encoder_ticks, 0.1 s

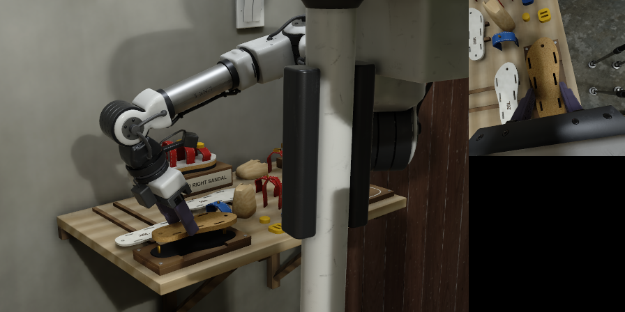R joints 26 103 -102 122 -89 100 171, 606 123 903, 10 -44 -89, -98 -22 0, 48. Torso joints 651. Base. Camera -418 518 1328, 86 -43 -27, -45 -89 -3
2348,3220,886,3441,1030,3180,3999,48,651,0,0,2048

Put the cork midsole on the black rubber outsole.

2345,3215,877,3438,1022,3176,4000,44,651,0,0,2048
